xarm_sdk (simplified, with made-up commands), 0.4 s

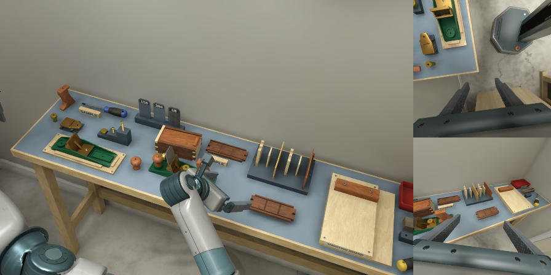R 565 -414 237, 73 -15 -67, -21 -98 0, 128. L 350 455 134, 0 1 -100, -96 -28 0, 76. Base. Camera -80 -748 1200, 58 38 -72, 59 -81 4
right.set_servo_cartesian([564.9, -413.6, 236.7, -180.0, -47.9, -12.0])
right.set_gripper_position(850)
left.set_servo_cartesian([350.3, 454.7, 134.0, -180.0, 0.3, -73.8])
left.set_gripper_position(502)
base.move(0.0, 0.0, 0.0)

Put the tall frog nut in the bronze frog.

right.set_servo_cartesian([565.3, -413.4, 236.6, -179.9, -47.8, -12.1])
left.set_servo_cartesian([443.0, 448.5, 120.3, -180.0, 0.1, -55.3])
left.set_gripper_position(294)
